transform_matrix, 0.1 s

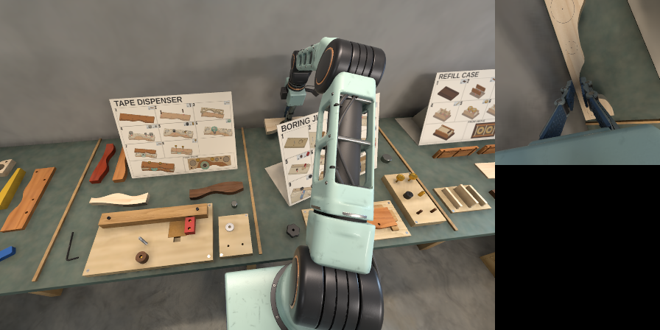R 719 -135 87, 21 -1 -98, -98 3 -21, 16. Base. Camera -5 126 680, 62 -7 -78, -11 -99 0
matrix: -0.030 -0.977 0.212 0.719 -1.000 0.027 -0.013 -0.135 0.007 -0.212 -0.977 0.087; gripper: 0.016
base: 0.000 0.000 0.000

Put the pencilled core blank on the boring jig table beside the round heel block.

matrix: -0.029 -0.982 0.187 0.707 -1.000 0.028 -0.010 -0.126 0.005 -0.187 -0.982 0.114; gripper: 0.000
